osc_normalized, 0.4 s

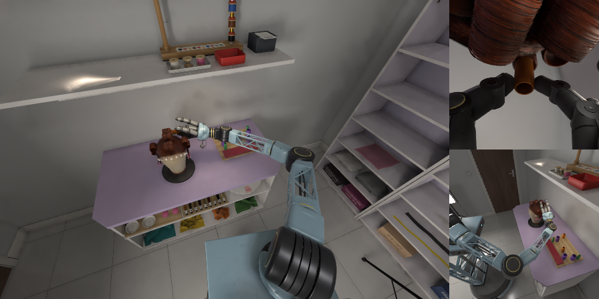R 822 339 244, 10 99 12, -35 -8 93, 22, tips 0 -23 175, 30 96 176, 0 21 178, -30 95 176. Base. Camera 18 191 939, 66 -10 -74, -15 -99 0

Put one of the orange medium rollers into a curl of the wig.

[-0.009, 0.063, 0.003, 0.000, 0.000, 0.000, 0.91, 0.000, 0.000, 0.000, 0.000, 0.000, 0.000, 0.000, 0.000, 0.000, 0.000, 0.000, 0.000, 0.000, 0.000, 0.000]
